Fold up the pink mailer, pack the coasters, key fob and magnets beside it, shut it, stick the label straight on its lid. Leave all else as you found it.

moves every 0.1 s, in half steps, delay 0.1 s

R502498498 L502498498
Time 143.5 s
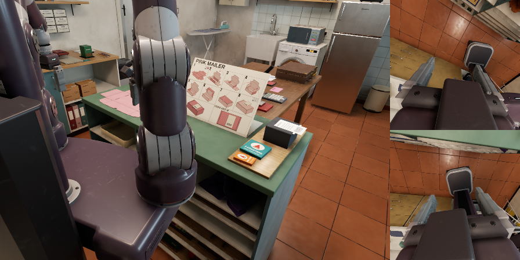C530 R467586433500600501594500465094e483494376 L367587465501600499594499465094e390496409

R510502499 L510502501
R524510503500500500489 L524508505500500500489
R547520509 L547518511
R571530516500500500485 L570528520502500500485
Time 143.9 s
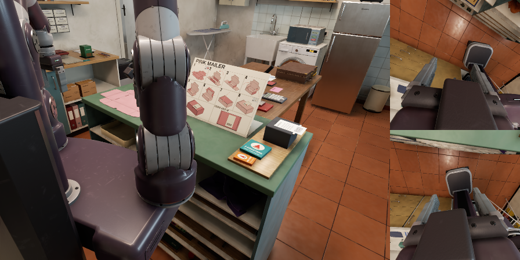C530 R470588434500600501594500465083e484495376 L370589466501600499594499465083e391496410

R588540520 L588536526
R598544523500500500485 L597540529500500500485
R602546524 L601544530
R604546524502500498486 L603544530502500498486
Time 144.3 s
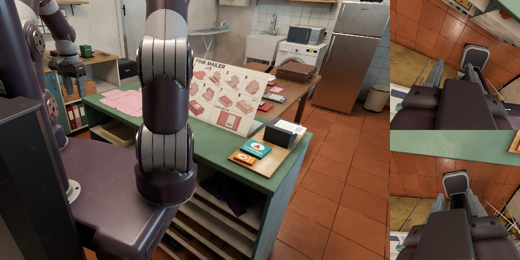C530 R489597439499600500594501465053e490497383 L389597472500600499594500465053e396498415

R604546524 L603544530
R602544524502500498485 L601544530502500498485
R604546524 L603544530
R604546524500500498486 L601544530502500498486
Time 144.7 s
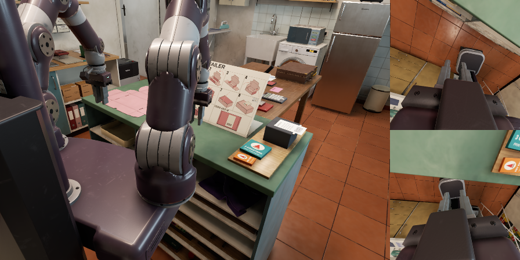C530 R511607445499600500594501465024e499504392 L411607479499600499594500465024e405504424

R600544523 L599542529
R592540523502500498490 L591538528502500498490
R575532517 L574530522
R551522512 L551520514
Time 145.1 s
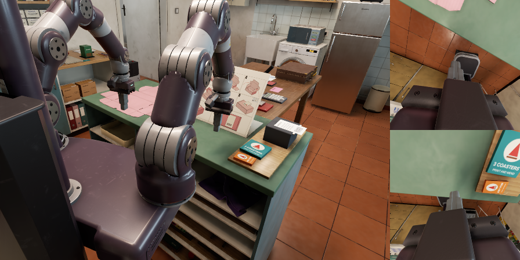C530 R531616450499600500594501465000e511513400 L431616485499600500594501465000e416512433

R528510505500500496500 L527510507
L510504501500500498500
hold
hold
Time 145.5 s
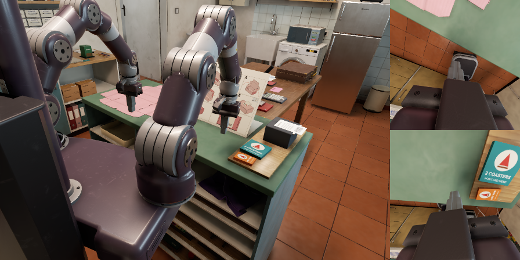C530 R537618451500600500594500466000e515517402 L436618487500600500594500465000e420516435

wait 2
L498498498
hold
L498496498
hold
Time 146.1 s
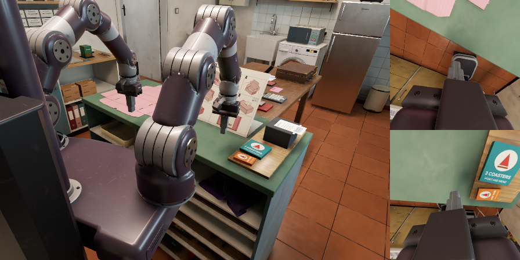C530 R537618451500600500594500465000e515517402 L436618487500600500594500465000e420516435

hold
R500498498
R500492498 L498494498
R500478498e502482502 L498480498e500482502
R498464498e502466502 L500464498e502466504
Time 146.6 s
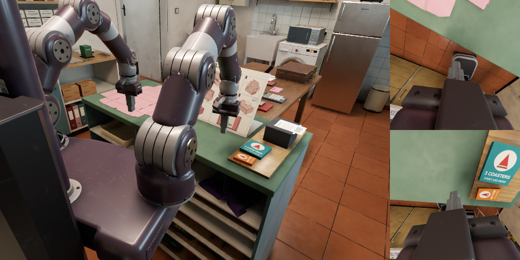C530 R537617452500600500594500465000e515517402 L436618487500600500594500465000e420516435

R498460498e502462504 L500460498e502462504
R498470498e502472502 L498470496e502472502
hold
R500496498 L500496498
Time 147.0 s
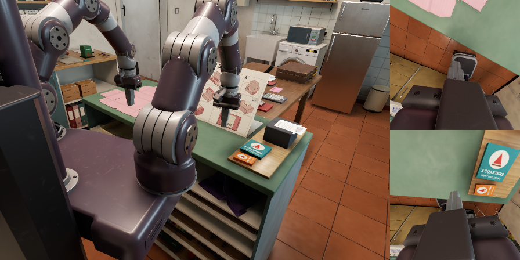C530 R536610451500600500594500465000e515509402 L436610487500600500594500465000e420508435

hold
hold
hold
hold
B501504499
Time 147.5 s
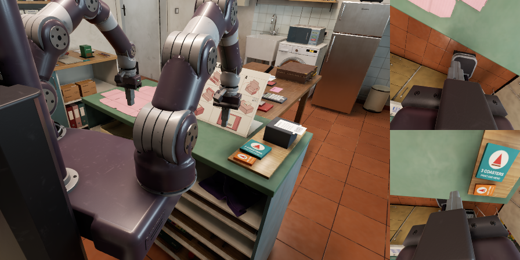C530 R537610451500600500594500465000e515509402 L436610487500600500594500465000e420508435

B503510497
B506517495
B509524492
B511530490
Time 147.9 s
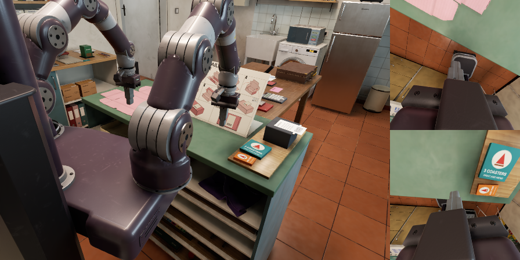C530 R535611453500600500594500465000e512509404 L435610489500600500594500465000e417508438

B513537489
B515543487
B517548485
B519552483
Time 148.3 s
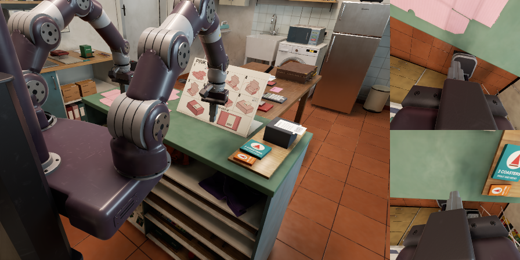C530 R524611462500600500592500461000e502509413 L425610502500600500592500461000e408508450

B521558482
B522561481
B523564480
B524566479
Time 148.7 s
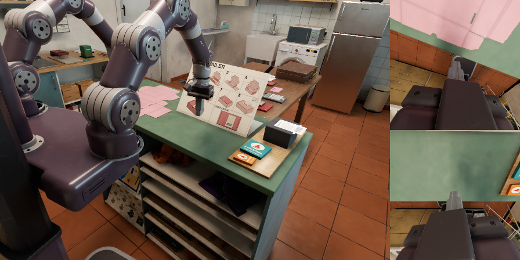C530 R512611473500600500590500457000e486509426 L415610517500600500590500457000e394508468

B524568479
B524568479
B525569478
B525567479
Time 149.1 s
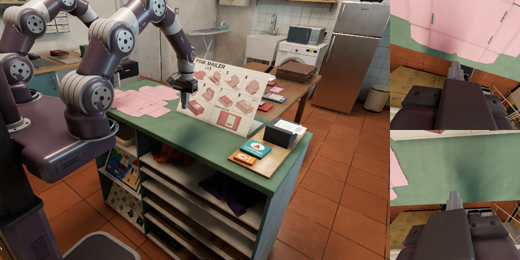C530 R494610490500600500587500450000e467509443 L401610541500600500587500450000e378508491

B524566479
B523564480
B522562481
B520557482
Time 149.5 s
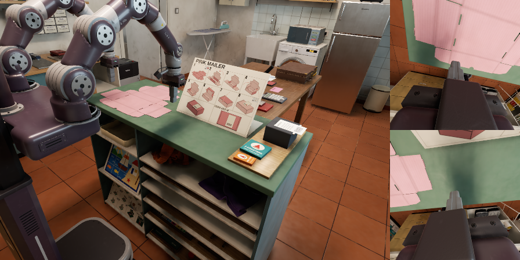C530 R480610506500600500584500445000e450509461 L390611564500600500584500445000e364508514

B519553483
B517548485
B516543486
B513537488
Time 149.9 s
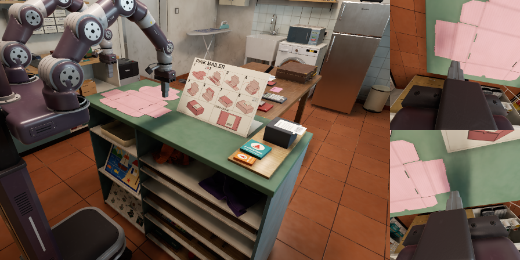C530 R469610520500600500581500441000e437509476 L382611581500600500581500441000e354508534

B511531490
B508525493
B506518495
B504511497
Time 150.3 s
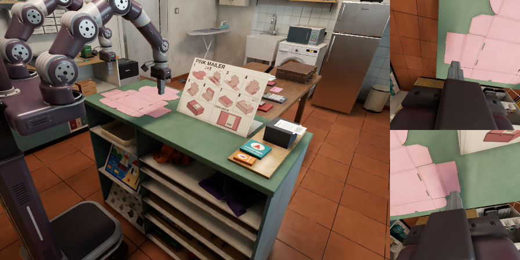C530 R464610528500600500579500439000e430509486 L379611591500600500579500439000e348508546

hold
hold
hold
hold
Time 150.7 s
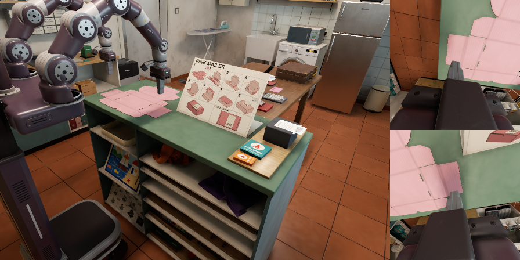C530 R463611528500600500579500439000e428509488 L378610592500600500579500439000e347508548

hold
R503510512502500498500 L505510507502500498500
R509522523504500496500 L516524516504500496500
R517540542509500493500 L531544528509500493500
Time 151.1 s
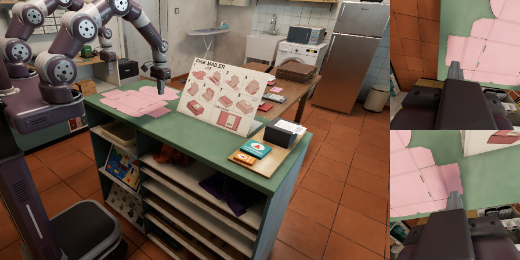C530 R464612530501600501579500439000e428510489 L379612593501600501579500439000e348509549

R522558559511500491500 L544560537511500491500
R525568567513500491500 L549570544513500489500
R527570567513500489500 L549572544513500489500
R520566557513500491500 L538568535511500489500
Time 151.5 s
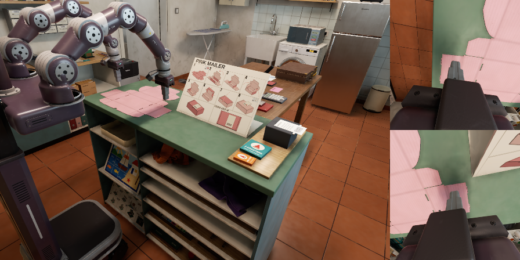C530 R469625543506599508579500439000e432521496 L389626602506599508579500439000e353519554

R514558540511500493500 L528560523509500491500
R508544521507500495500 L515546512507500495500
R501532506 L504532502
R500520500 L500518498
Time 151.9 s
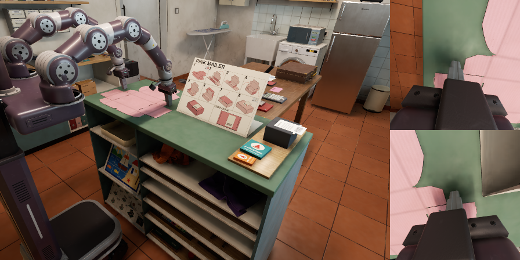C530 R472637551510599513579500439000e434534501 L394638606510599513579500439000e357531559

R498510498 L498508498
R498508498 L500504500
hold
hold
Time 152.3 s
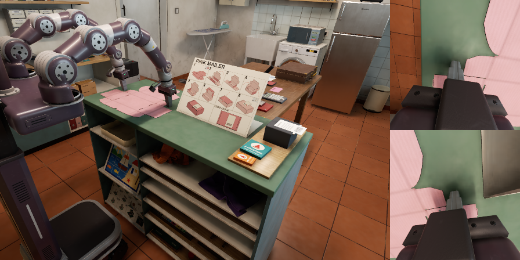C530 R472638551511598514579500439000e434535502 L394639606511598514579500439000e358533559

R493508495 L499504494
R485508492 L498504486
R470506479495500506500 L489504469496500504500
R454506465489500509500 L479504451489500507500
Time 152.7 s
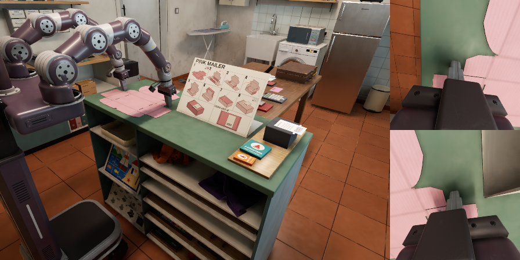C530 R471638550511598514579500439000e434534502 L394639605511598514579500439000e358533559

R445506450485500512500 L466506442485500512500
R444506443482500516500 L460506441482500514500
R461506457482500514500 L467504456485500512500
R479504473487498511500 L481504474489500509500
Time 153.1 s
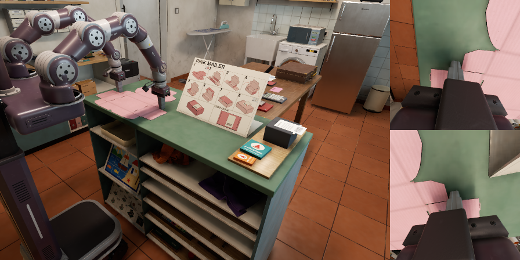C530 R463638543505600506579500438000e431530501 L389640597504600505579500439000e358530557

R495502491 L494500495
R506500505 L503498508496498502500
R513500512498500502500 L506500515
R513502512 L507502513
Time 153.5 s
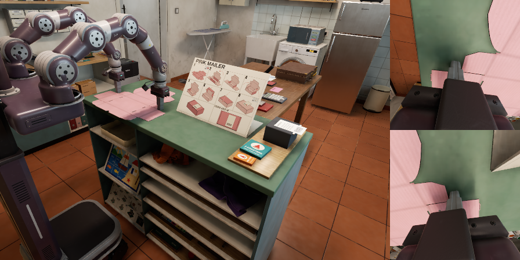C530 R461638541500600500579500439000e432531501 L387640595500600500579500439000e358530557

R507506507500498500500 L505504509
R506508505 L503506506
hold
hold
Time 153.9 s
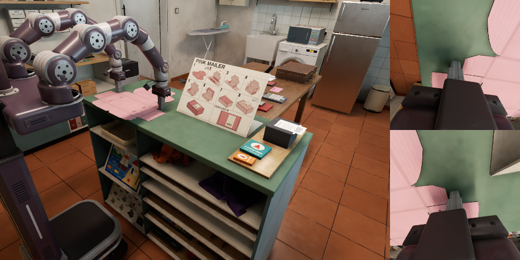C530 R462638541500600500580500440000e433534502 L388640596500600499579499439000e358533558

R503508506 L506506503
R499506508 L510504501
R497504512 L514504498
R492504513 L515502494
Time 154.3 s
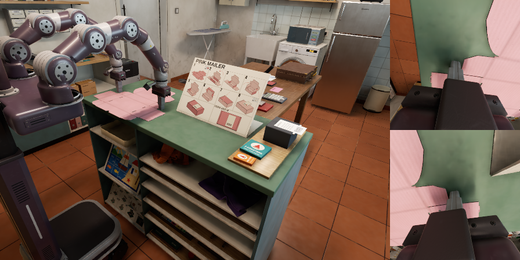C530 R462638542500600499580500440000e433534502 L388640596500600499579500439000e358533558

R490502513 L513502491
R491502509 L509502493
R491498505 L507498495
R492492503502500502500 L505492494
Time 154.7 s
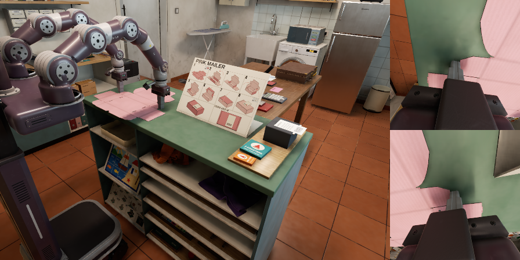C530 R461638544500600499580499440000e432534503 L390640595500600500579500439000e360533557

R489482507505500507500 L507482491497500494500
R487470509509500509500 L510472487493500489500
R481466510511500513500 L514466483490500485500
R481468512512500515500 L516468484488500485500
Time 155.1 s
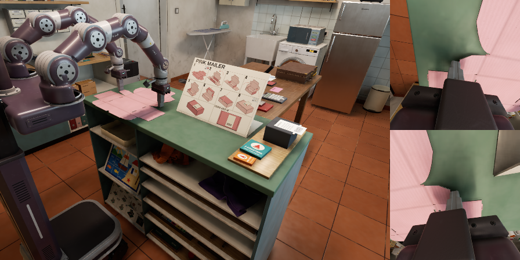C530 R461635544498600502580503440000e432531502 L391637595502600498579497439000e358530557

R485482508509500511500 L512482487491500489500
R492494503 L505496493
R503506494498500498500 L494508501502500502500
R512518487495500493500 L485518508505500509500
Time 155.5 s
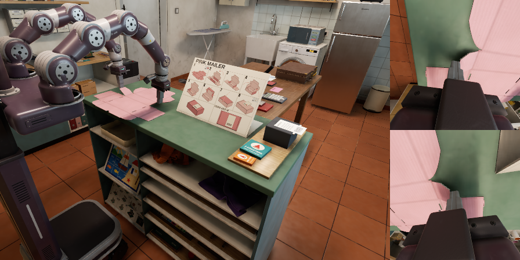C530 R459630545492599507579511440000e432528500 L392632594509599493579489440000e356527557

R514528485493500489500 L483528508509500511500
R512530487491500489500 L487530507509500509500
R503522492493500491500 L492522501505500507500
R498512500498500496500 L498512498
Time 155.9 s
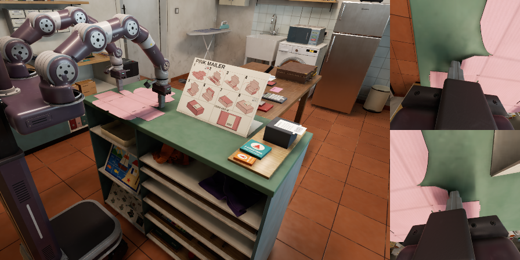C530 R462636543498600501579502439000e432532501 L390637596502600498580497439000e358530558

R489500505504500504500 L507500493498500496500
R483490510509500511500 L514492485493500489500
R478480514516500518500 L520480482486500480500
R474472519519500524500 L525472477481500476500
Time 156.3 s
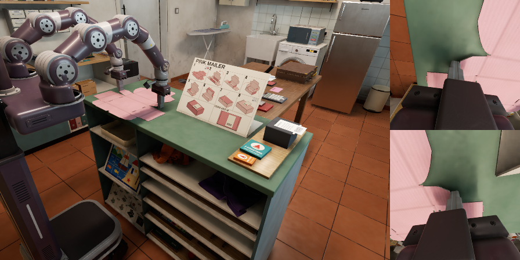C530 R460636544494600504579507440000e432532502 L391638595506600496579493440000e358531558

R467470522516500520500 L529472473484502480500
R465476526 L534478470
R461484528498500500500 L538484468500500502500
R467480526491500489500 L535478476509500513500
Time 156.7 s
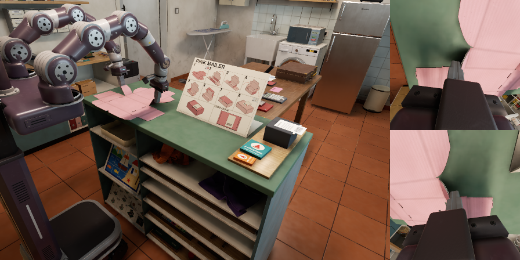C530 R454630549484598512578520441000e433529500 L397632590516598488578480440000e356528558

R461484526486500480500 L534484470514500518500
R457494527486500478500 L538494464516500518500
R457512527490500485500 L540510464512500515500
R461528526493500491500 L538526470507500511500
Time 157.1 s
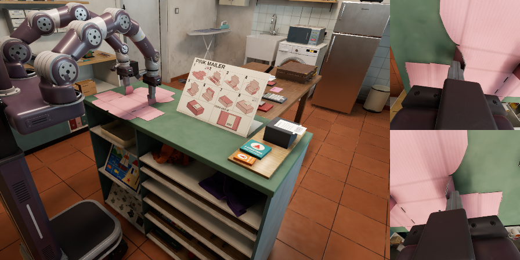C530 R446628555497600503580504440000e423527505 L405630584504600498579496439000e364526550

R469538523496500496500 L531538477504500504500
R478540516498500498500 L522540482
R487530507 L511530489
R494516501 L505516494
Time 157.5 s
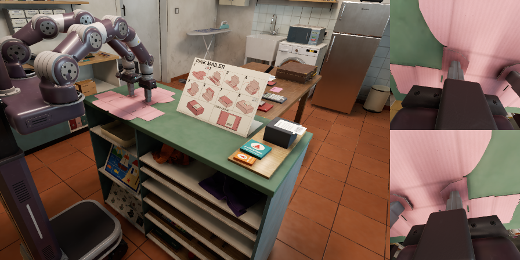C530 R440636560500600499580499439000e419534511 L411638580500600500580500439000e371533547

R494512499
L500512496
hold
hold
R496502498 L498500498
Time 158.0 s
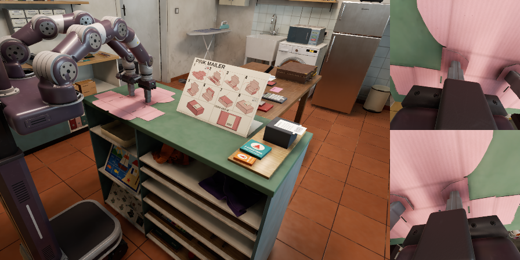C530 R440636560501600500579499439000e418535511 L411638580500600500580500439000e371534547

R500490496 L496486500
R505466493 L489460505
R510444487 L481436506
R506434479 L478430496500510500500
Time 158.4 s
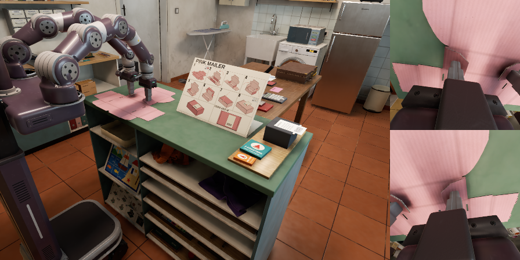C530 R442632559500600500580500440000e418533510 L410633581500600500579500439000e370531547

R501440470500502500510 L480440482500522500516
R493454455 L482458462500538500500
R482470442500500500527 L484474446500552502528
R477490439 L485486434500560502500
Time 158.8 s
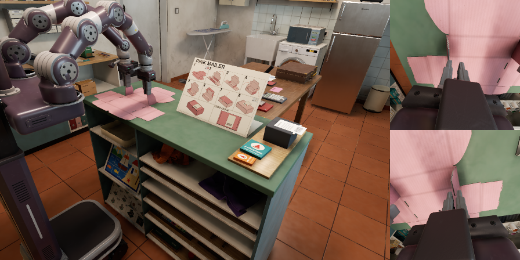C530 R441621551501600500579500439024e418521504 L406622575501600500565500424030e365519543

R476506443498500502518 L484496430500564500514
R483526458 L482508431500564500500
R491540475498500500520 L481518433502564502512
R498550486 L481524435502564502500
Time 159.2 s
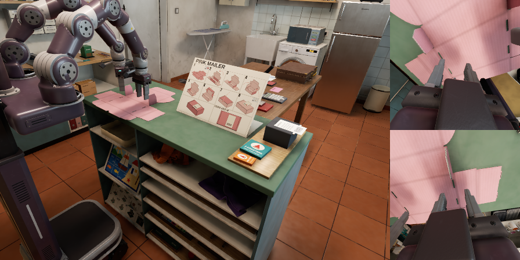C530 R437624541500600500579500439060e416515500 L403622561501600501523501403060e364513536

R501554490500500500519 L479526435502564500512
R501550490 L479526433502564500500
R499540492 L479526433502562500511
R499528494 L479526437500560500500
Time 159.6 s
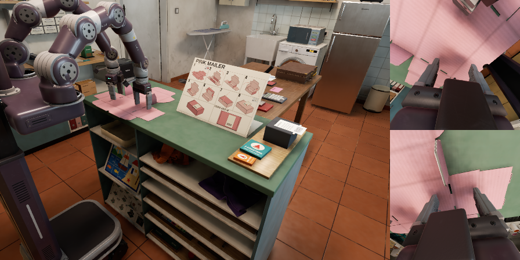C530 R437634540500600499579500439084e418522503 L399628549501600503481503402072e365511529

R499522494 L482524446500554500507
R499516494 L487518458500540500500
R499518494 L493510473500526500500
L497504488500512500500
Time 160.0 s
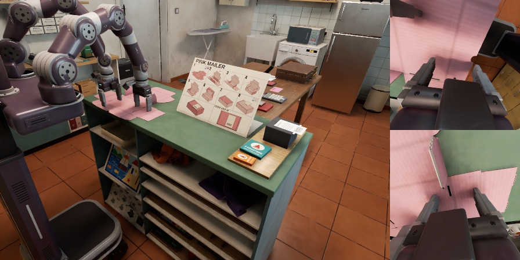C530 R437638539500600501579500439084e419524504 L395633537502600503443504418090e367512524

hold
hold
hold
hold
hold
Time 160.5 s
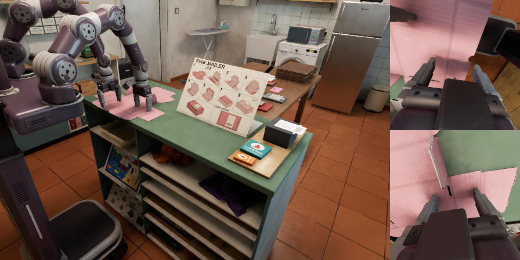C530 R437638539500600501579500439084e419524504 L395633536502600503440504420090e367512523

L502500502
hold
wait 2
L500502500
L500506500
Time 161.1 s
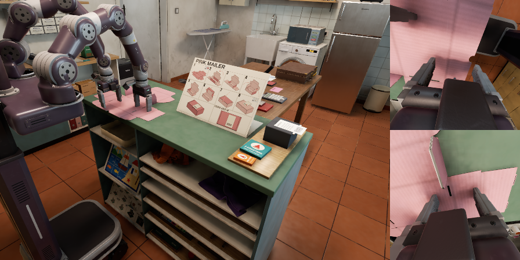C530 R437638539500600501579500439084e419524504 L395633536502600503440503420090e367512523

L498512498
L496518498498502500500
L496520498
L496522500
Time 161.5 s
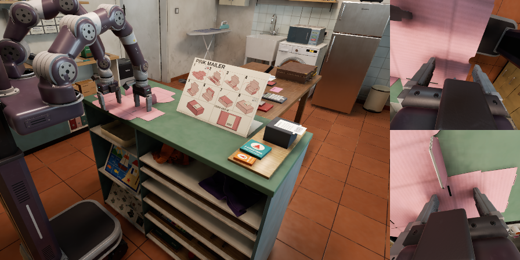C530 R437638539500600501579500439084e419524504 L394637536502600502440503420090e368514524

L496520500500500502500
L498518500
L498514500
L498516500498500502496
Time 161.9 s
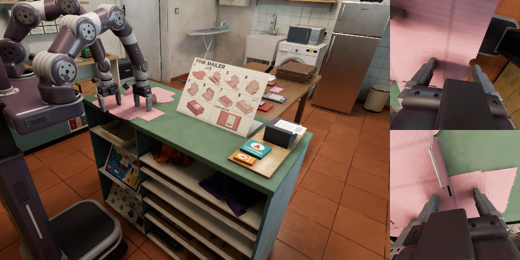C530 R437638539500600501579500439084e419524504 L394639536502600503440503420090e370517525

hold
L498516500496500504492
hold
hold
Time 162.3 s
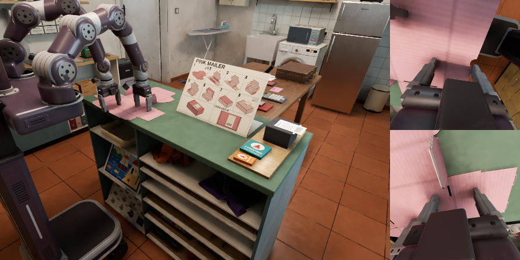C530 R437638539500600501579500439084e419524504 L394640536503600503440505420084e370517525

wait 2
L496514498493502505507
L494512497489502509500
L494510497485502512500
L494508497480500518500
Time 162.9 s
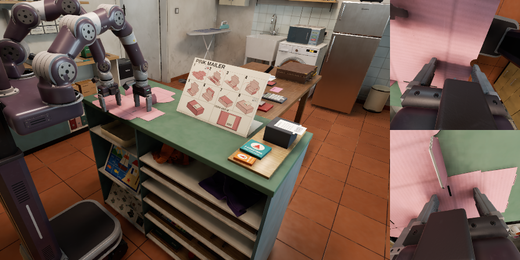C530 R437638539500600501579500439084e419524504 L394639536502600502440502420084e370517525

L496506500475500521504
L496504500473500523500
L496504502471500523490
L498504502473500521494
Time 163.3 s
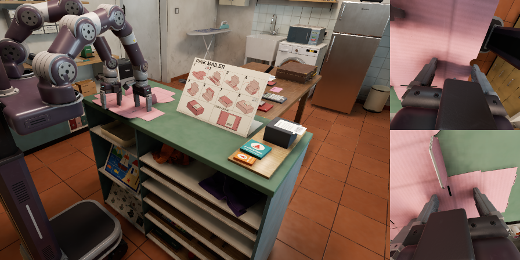C530 R437638539500600501579500439084e419524504 L394637536491599488440485421082e371519529

L499506506476500519496
L499506506480500516500
L498508504487500511500
L496508502496500504500
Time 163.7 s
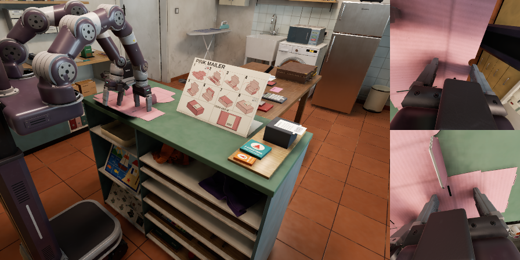C530 R437638539501600501579500439084e419524504 L395635536480594473443466425077e373524534

L494508497504500498508
L493506495511500493500
L494506495517500488500
L494510495522500484500
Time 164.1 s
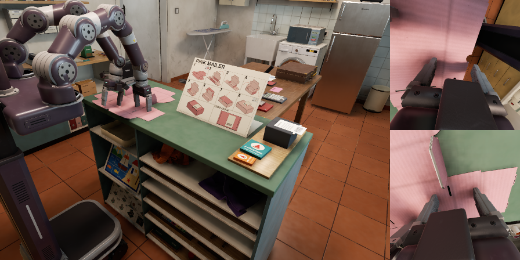C530 R437638539500600501579500439084e419524504 L394635536482595476442470424084e372522532

L496512496526498481500
L498512498524498483500
L500508498520500486500
L504506500513502489500
